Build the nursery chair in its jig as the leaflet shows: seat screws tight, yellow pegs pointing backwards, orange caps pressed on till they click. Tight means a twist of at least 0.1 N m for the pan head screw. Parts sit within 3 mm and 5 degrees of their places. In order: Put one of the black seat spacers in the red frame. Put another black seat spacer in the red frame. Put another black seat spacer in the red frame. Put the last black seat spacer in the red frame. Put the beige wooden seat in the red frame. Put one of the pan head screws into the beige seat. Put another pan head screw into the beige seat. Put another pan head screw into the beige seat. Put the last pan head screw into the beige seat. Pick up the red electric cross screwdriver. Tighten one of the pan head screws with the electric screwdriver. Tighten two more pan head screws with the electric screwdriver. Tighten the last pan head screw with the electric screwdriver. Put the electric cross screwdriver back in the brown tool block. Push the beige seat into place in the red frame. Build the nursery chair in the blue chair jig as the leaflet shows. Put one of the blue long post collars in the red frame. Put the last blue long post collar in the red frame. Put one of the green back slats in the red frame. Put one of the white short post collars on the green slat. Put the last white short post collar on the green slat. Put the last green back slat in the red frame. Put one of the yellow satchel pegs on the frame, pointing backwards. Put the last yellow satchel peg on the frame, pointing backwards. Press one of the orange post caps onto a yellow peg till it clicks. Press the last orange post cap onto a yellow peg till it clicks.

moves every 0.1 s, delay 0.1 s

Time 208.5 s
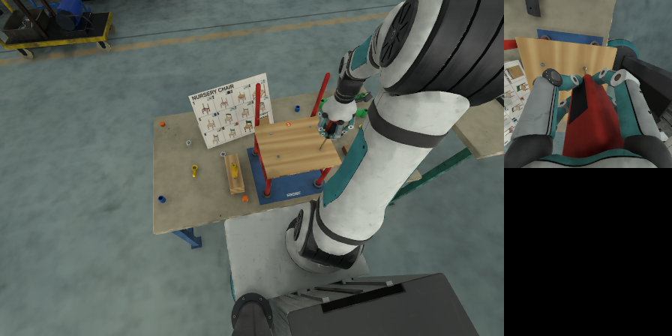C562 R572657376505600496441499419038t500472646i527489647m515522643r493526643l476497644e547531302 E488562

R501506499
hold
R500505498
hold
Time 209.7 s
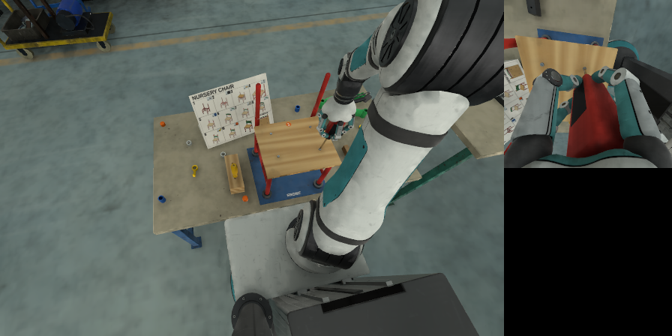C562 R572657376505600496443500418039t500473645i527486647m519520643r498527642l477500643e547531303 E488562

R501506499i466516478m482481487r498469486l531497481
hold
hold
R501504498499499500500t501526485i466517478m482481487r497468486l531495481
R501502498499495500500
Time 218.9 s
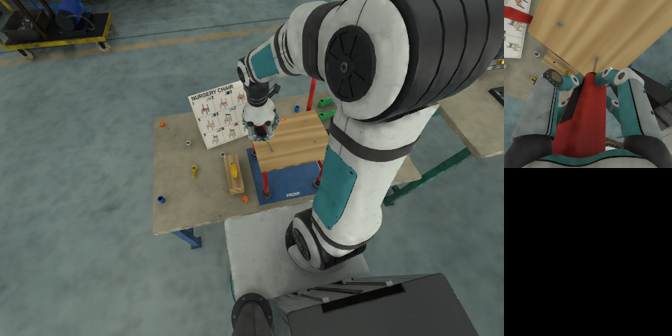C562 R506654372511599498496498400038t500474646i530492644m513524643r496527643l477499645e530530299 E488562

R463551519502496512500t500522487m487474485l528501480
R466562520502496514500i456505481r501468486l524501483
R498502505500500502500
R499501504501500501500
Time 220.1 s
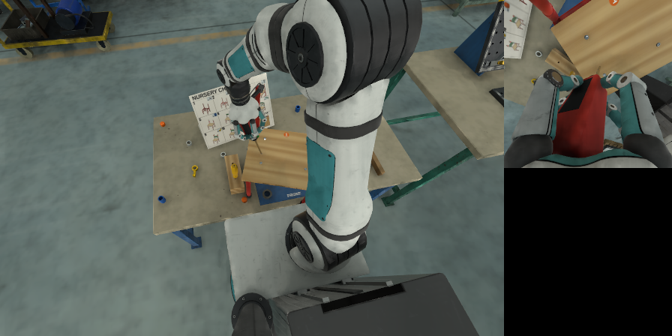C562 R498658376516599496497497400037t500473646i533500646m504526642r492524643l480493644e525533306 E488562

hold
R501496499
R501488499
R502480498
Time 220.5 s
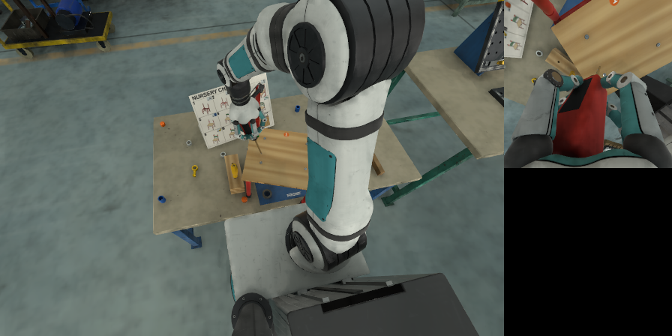C562 R498658376516599497497497400037t500473646i533500646m504526642r492524643l480492644e525533306 E488562

R502474498i461505477m495475487r509473485l527508482
R499475498
R488481499
R477491499
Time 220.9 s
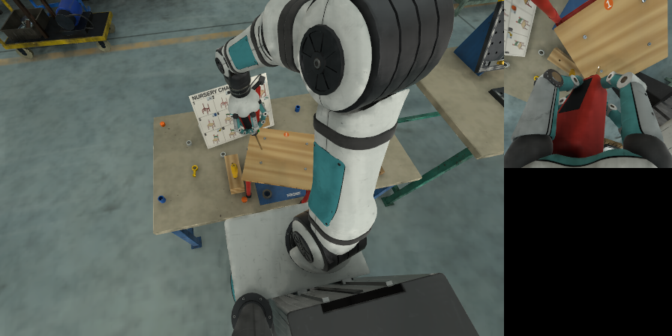C562 R498648375516599497498497400037t500473646i533500646m504526642r492524643l480492644e527531301 E488562

R471503498501499502500
R468513498502498504500
R463521498503496507500
R459525498503495510500i461506477m495476487r508473485l527507482
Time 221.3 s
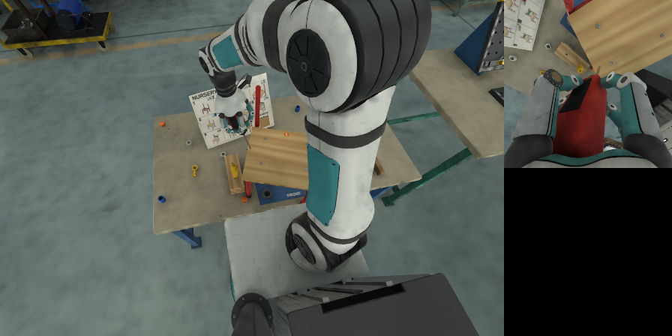C562 R486649375513599498499499400037t500473646i533500646m504526642r492524643l480492644e523532303 E488562

R458528498504494511500
R458529498505493512500
R457529498505493512500
R457528499504494512500
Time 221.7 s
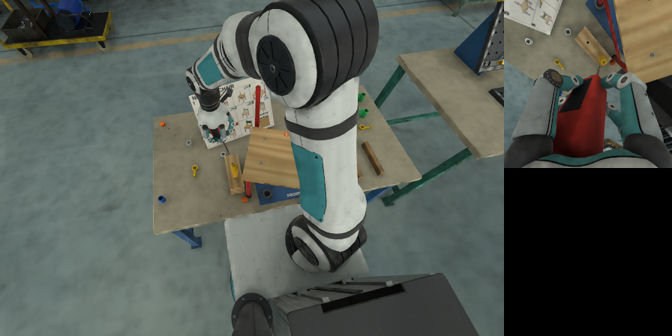C562 R467662375499600504508504400037t500473646i532501646m504526642r491524643l480492644e516536308 E488562

R457529499503495512500
R458529499503495510500
R458529499502497506500
R456528499501499504500
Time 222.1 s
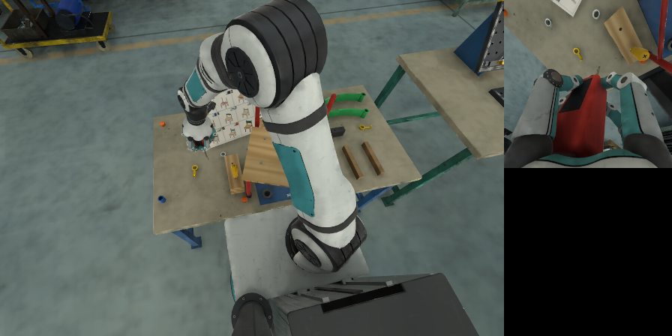C562 R447676375483598508515511402037t500473646i532501646m504526642r491524643l480492644e506543315 E488562

R456529499m495477487l527506482
R457529499
R459527499
R464523499
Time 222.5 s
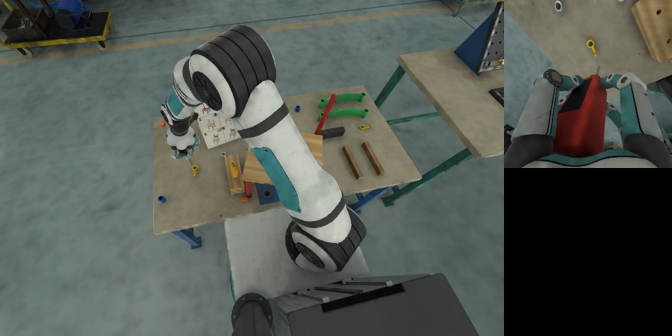C562 R428689374481598508515511402037t500473646i532501646m504526642r491524643l480492644e493555320 E488562

R473517499
R483510500
R493503500
hold
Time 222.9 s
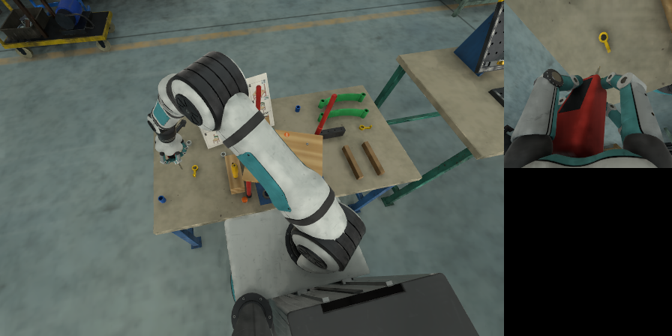C562 R416698374480598508515511402037t500473646i532501646m504526642r491524643l480492644e485565322 E488562

hold
hold
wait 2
R502498499
Ri462505477m494478487l528505482
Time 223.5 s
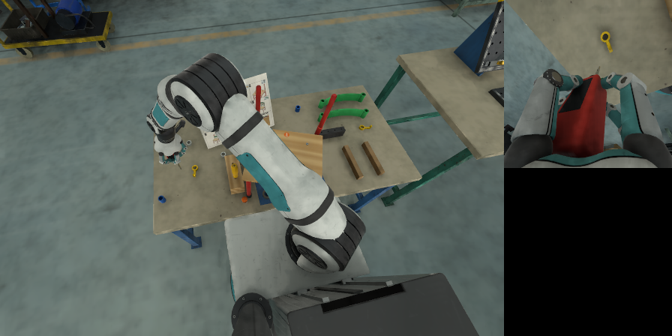C562 R415698374480598509515512402037t500473646i532501646m504526642r491524643l480492644e484565323 E488562

hold
R501497499
hold
B499496500
B499485500
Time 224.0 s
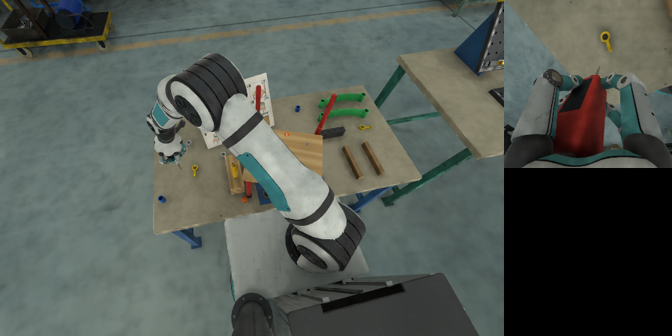C562 R415698374480598509515512402037t500473646i532501646m503526642r491524643l480491644e484565322 E488562

B500472500
B500459500
B500449500
B499442500
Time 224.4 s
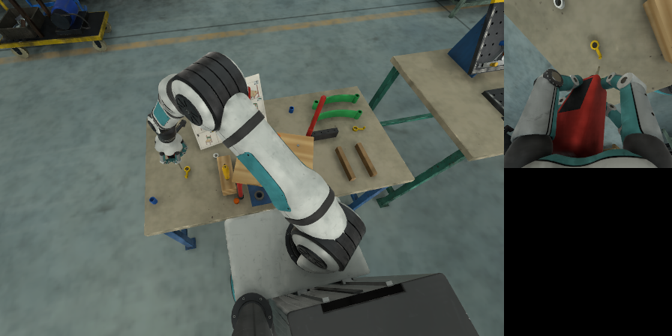C562 R416698375480598509515512402037t500473646i532501646m503526642r491524643l480491644e483564322 E488562

B499439500
B499438500
B500440500
B500445500
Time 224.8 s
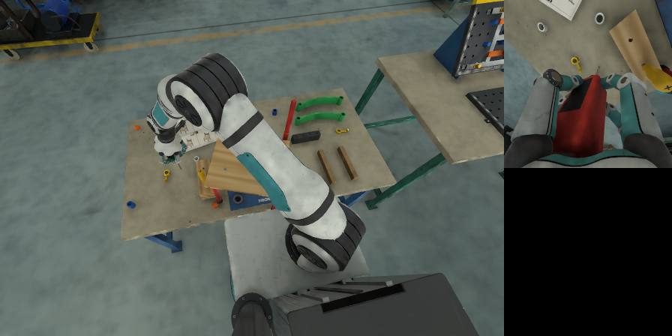C562 R415698374480598509515512402037t500473646i532501646m503526642r491524643l480491644e481565322 E488562

B500453500
B500464500
B500477500
B499490500
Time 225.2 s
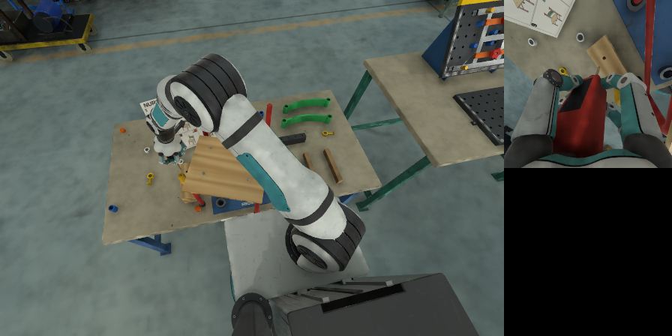C562 R414698374480598509515512402037t500473646i532501646m503526642r491524643l480491644e481565322 E488562

hold
hold
hold
hold
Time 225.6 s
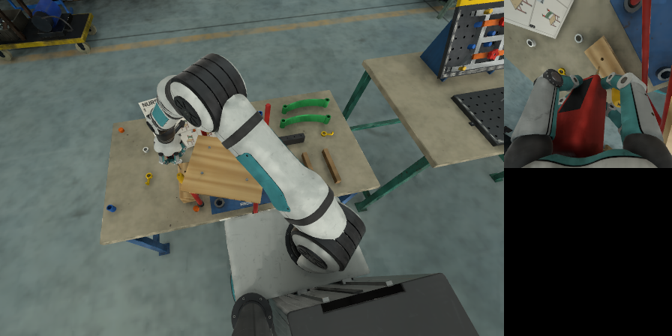C562 R415698374480598509515512402037t500473646i532501646m503526642r491524643l480491644e484565323 E488562

hold
hold
hold
R505500502500499500500
R508504504
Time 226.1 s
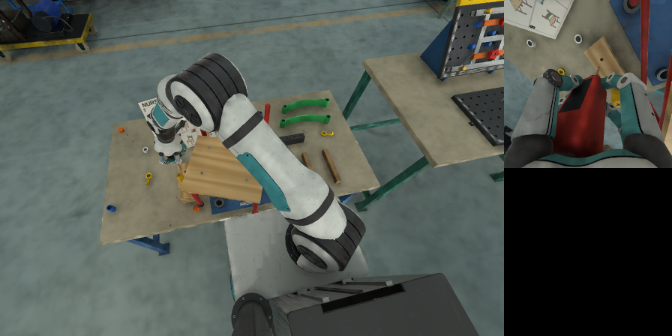C562 R415698374480598509515512402037t500473646i532501646m503526642r491524643l480491644e484565322 E488562

R505508504500499500500
R500509501
R499505500501499500500
Ri462504477m494479488r509473484l528505481
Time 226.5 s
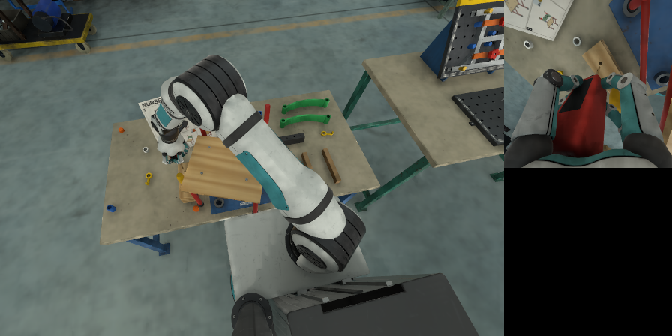C562 R416702376480598508517512402037t500473646i532501646m503526642r491524643l480491644e484567324 E488562

hold
hold
hold
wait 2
R503501500
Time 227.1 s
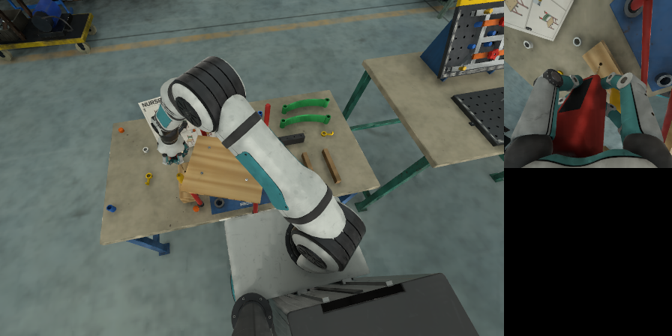C562 R416702376480598509517512402037t500473646i532501646m503526642r491524643l480491644e484568324 E488562

R504505500
R503506500
R501505500500500500500
R501505500
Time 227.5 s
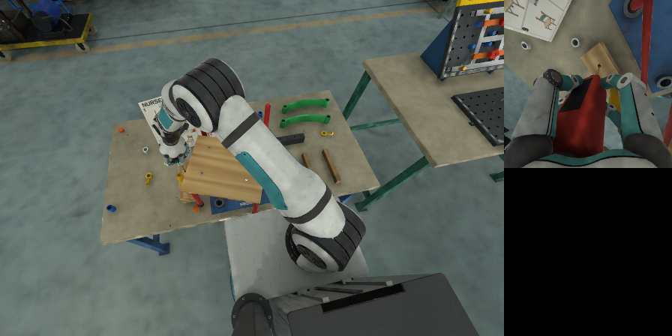C562 R417705376480598509517512402037t500473646i532501646m503526642r491524643l480491644e483569325 E488562

R502505499
R502505499
R501505499
hold
